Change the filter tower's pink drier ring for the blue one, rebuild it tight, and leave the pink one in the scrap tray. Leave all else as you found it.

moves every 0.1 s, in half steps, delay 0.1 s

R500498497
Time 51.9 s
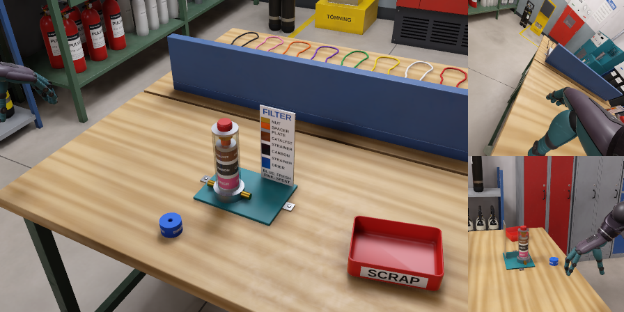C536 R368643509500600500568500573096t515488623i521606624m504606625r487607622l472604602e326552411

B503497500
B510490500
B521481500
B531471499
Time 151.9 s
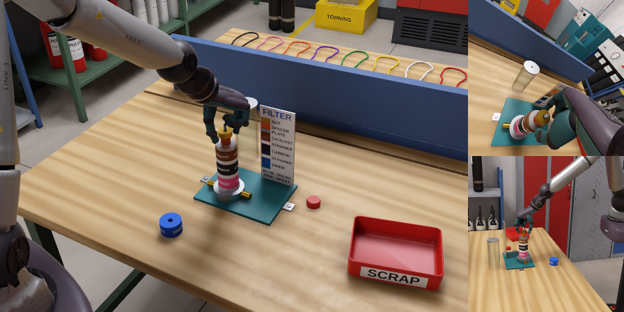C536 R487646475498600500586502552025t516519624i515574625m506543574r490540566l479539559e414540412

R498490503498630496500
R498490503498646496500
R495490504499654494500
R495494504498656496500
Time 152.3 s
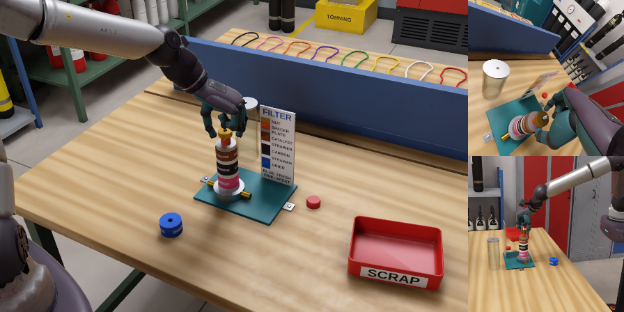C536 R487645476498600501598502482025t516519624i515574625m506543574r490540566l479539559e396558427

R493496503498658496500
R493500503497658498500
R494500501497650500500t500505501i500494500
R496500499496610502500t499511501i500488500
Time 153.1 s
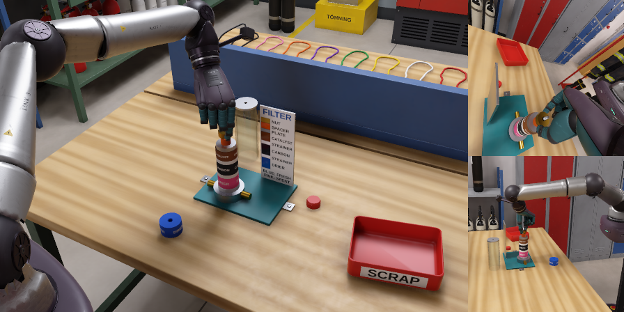C536 R486644476500600500530500405013t515527625i515566626m506543574r490540566l479539559e413580441

R500500497500408500500t502520493i503481493
R500498497500372500500m500500497r500500497l501500497
R500498497498352499500t501521494i503480493m500500497r500500497e397410438
R502498497498346499500t501520494m500500497l501501498
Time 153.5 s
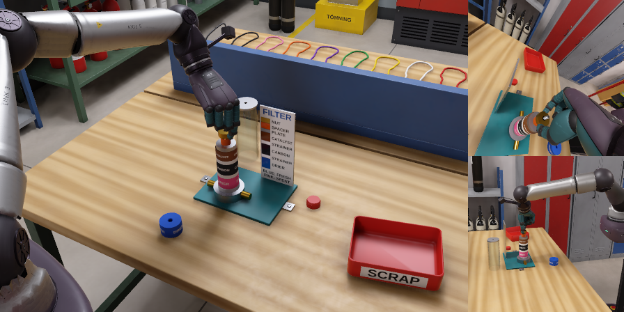C536 R486645476499600501575501434012t516528624i516565625m506543570r490540562l479540556e400570435

R502498497500342497500m500500497r500500497l500500498
R502500497501342498500
R502500497501346498500m500500497r500501497l500500498
R501500498501362498500
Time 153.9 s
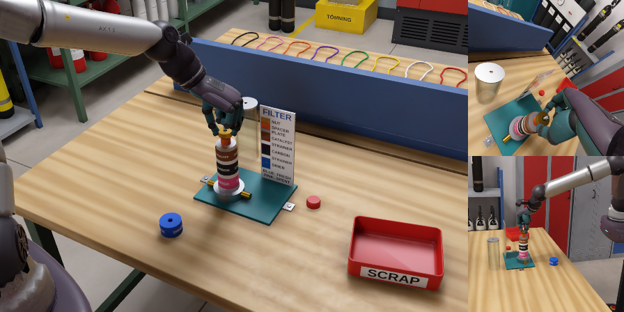C536 R487645476498600500599502511012t516528624i516565625m506544567r490540559l479540554e400551422

R501500498502380497500m500500497r500501498l500501498
R500500500502396497500e650422405
R500498500502404497500e653444407
R500498500501410498500m500501498r500501499l500501499
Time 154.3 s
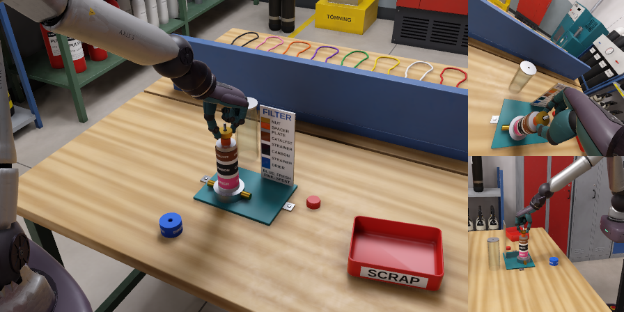C536 R487645476499600499575501566011t516528624i516565625m506544564r490541557l478541552e421537407

R502498501503414500500e653480410
R502498501503416500500
R502498501503410500500m500501500r499501499e644514420
R502498501502400501500
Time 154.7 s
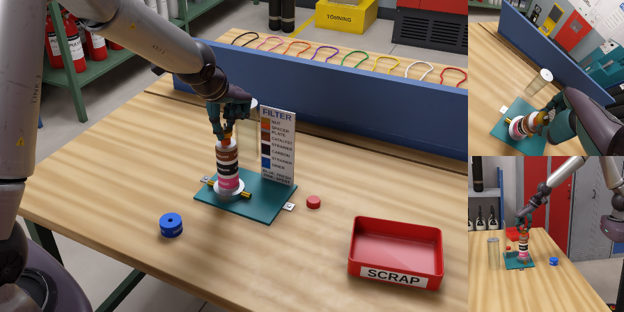C536 R487645476500600499538501592012t516528624i516565625m506545562r490542556l478542551e444535394

R502498501503388502500
R500498503503372502500e640566454
R500498503503358502500
R500498503503350502500
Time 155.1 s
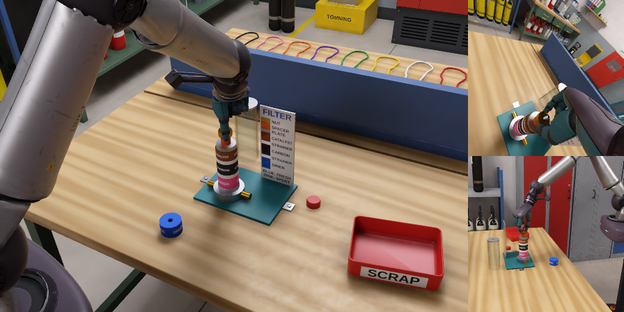C536 R487644477501600498476502597013t515528624i516565625m506545563r489542556l478542551e464543386

R502498501503346502500
R500498500502344504500
R500498500500344503500
R500498500499344502500
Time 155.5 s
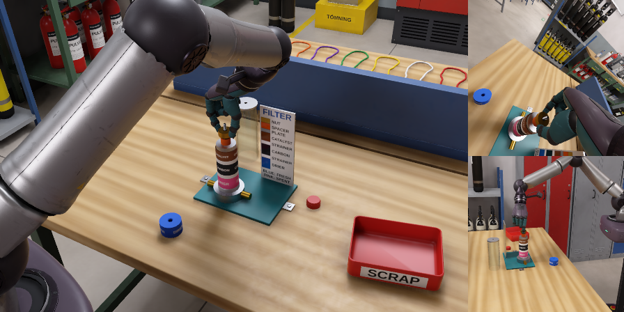C536 R486644477501600500412500548013t516527625i516564625m506545563r489542556l478542551e477560394

R498498499499354502500
R498494499499394502500
R498490499
R500490500
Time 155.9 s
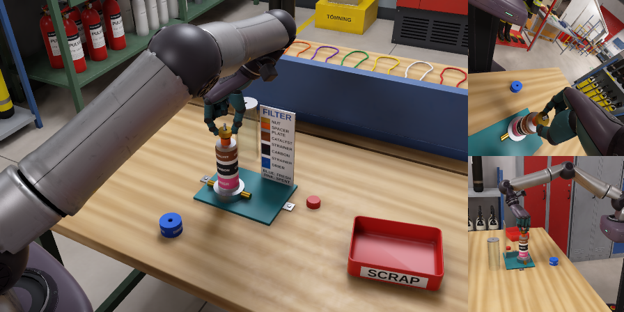C536 R486644477500600501401500487013t516527625i516564625m506545563r489542556l478542551e477572407

R500492500
hold
hold
hold
